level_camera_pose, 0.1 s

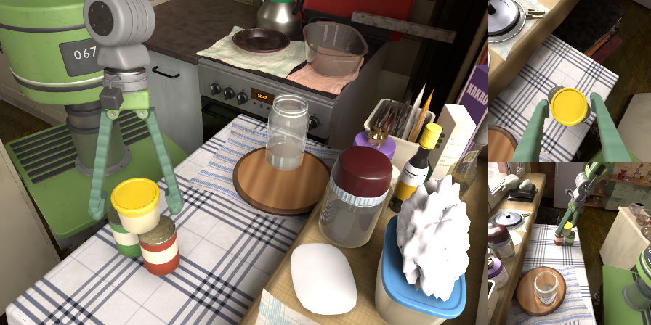R -180 497 458, -1 96 -28, -98 -6 -17, 113. Camera 1397, 2 65 76, 100 -3 0
R455624364499596472402494483113

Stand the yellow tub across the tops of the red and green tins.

R454615367499596472402494483113
